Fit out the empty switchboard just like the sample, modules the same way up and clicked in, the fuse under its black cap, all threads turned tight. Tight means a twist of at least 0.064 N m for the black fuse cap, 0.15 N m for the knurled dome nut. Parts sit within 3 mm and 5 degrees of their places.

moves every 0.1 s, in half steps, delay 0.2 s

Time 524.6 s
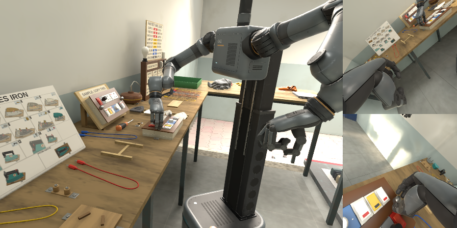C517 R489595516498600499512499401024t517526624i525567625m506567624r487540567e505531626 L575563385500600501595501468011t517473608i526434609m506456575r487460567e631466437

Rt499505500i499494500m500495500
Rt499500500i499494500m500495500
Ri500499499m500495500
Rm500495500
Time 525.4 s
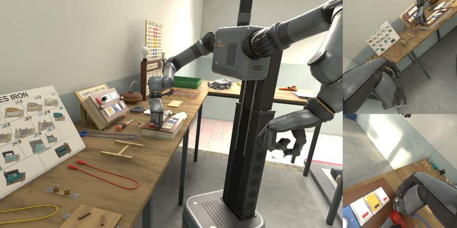C517 R489595516498600499512499401013t517530624i525560625m506558625r487540567e505531626 L575564385500600501595501468011t517473608i526434609m506456575r487460567e631466437

R500498500500502500500r500500497
R500498500500506500500r500500497
hold
Rr500500497
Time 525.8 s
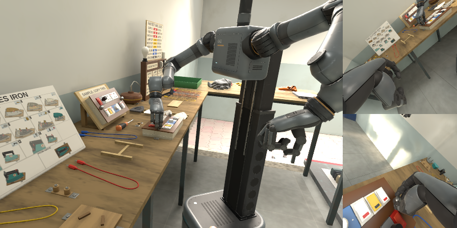C517 R489595516499600499511499401010t516531623i525559626m506557624r487540563e505531626 L575563385500600501595501468011t517473608i526434609m506456575r487460567e631466437

hold
hold
R499500499500514500500r500501497
R499500499500526500500
R499498501500528500500t505527490i499484494m500490495
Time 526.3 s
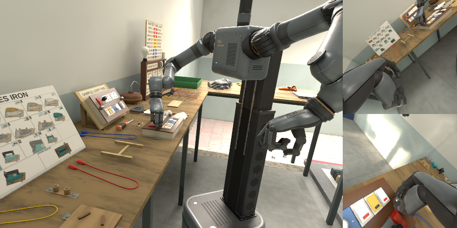C517 R489595516499600498508499400010t515531623i525559626m506557624r487540560e506532626 L575563385500600501595501468011t517473608i526434609m506456575r487460567e631466437

R499498501500528500500t507530488i499483493m500489494r500501499
R497500500499518501500t506523492i499486495m500491496r500501499
hold
Rt507527490i499485494m500490495r500501499
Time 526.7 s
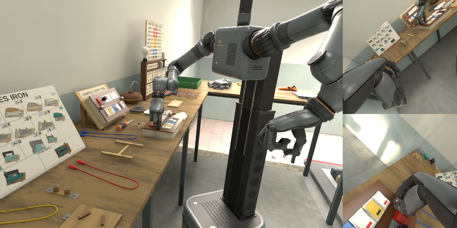C517 R489595516499600498488498401010t514531623i525559625m506558624r487542557e510536628 L575564385500600501595501468011t517473608i526434609m506456575r487460567e631466437

Rt507530488i499483493m500488494
R497500500500502500500t508532486i498482492m500487493
R497498500500512500500
R499498501500524500500
R499498501500530500500
